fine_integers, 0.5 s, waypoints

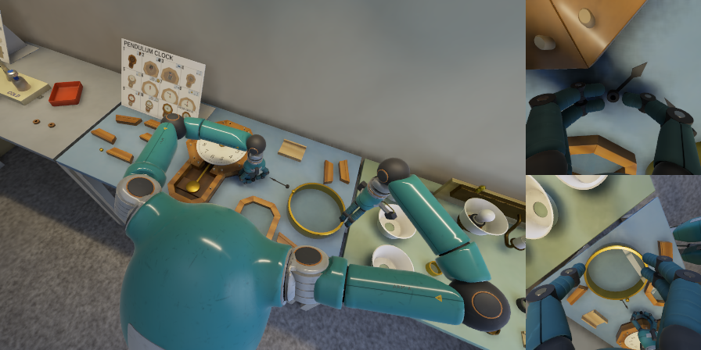R 352 -348 198, 0 1 -100, -85 53 0, 80, tips 0 -49 145, 12 48 146, -12 48 146. L 451 52 3, 1 1 -100, 61 -79 0, 21, tips 0 20 130, 12 -19 131, -12 -18 131. Base. Camera -109 -154 907, 55 16 -82, 38 -92 7
35154,-34776,19793,-15213,27463,100,8026,0,-4918,14532,1152,4823,14612,-1152,4813,14634,45133,5188,308,-29682,-10191,-222,2132,0,1985,12965,1151,-1866,13065,-1152,-1850,13063,0,0,0

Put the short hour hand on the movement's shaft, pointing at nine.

35153,-34776,19790,-15213,27463,103,8018,0,-4965,14530,1152,4857,14611,-1152,4822,14638,45134,5188,-192,-29687,-10196,-231,1110,0,1474,12944,1151,-1362,13052,-1151,-1347,13027,2,11,1
